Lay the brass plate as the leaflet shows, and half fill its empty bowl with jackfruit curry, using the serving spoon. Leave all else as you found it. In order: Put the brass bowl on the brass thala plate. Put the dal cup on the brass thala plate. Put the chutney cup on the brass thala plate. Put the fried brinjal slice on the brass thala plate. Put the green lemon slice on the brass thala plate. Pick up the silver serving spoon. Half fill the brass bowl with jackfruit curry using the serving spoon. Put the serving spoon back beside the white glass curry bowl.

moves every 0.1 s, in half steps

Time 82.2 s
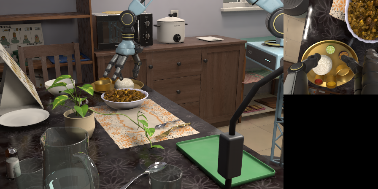C517 R478605660497600498425497434078t500449681i530609670m500550682r470615665e565458658

Rt500457495i500487507m500541496r500476514
Rt500475494i500494502r500485507
Rt500489496i500502498
Ri500505497
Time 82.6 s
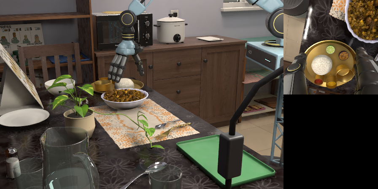C517 R478605660497600498425497434153t500410677i530590680m500590678r470591678e565458658

hold
Ri500506496
Ri500506496
R500498500i500506496e504506499
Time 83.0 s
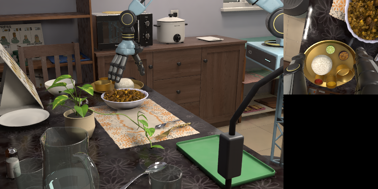C517 R478605660498600498425497434153t500407676i530589681m500590678r470590678e565458658

Ri500506496e508510497
R500498500i500506496e511512497
Ri500506496e511512497
Ri500506496e513516499
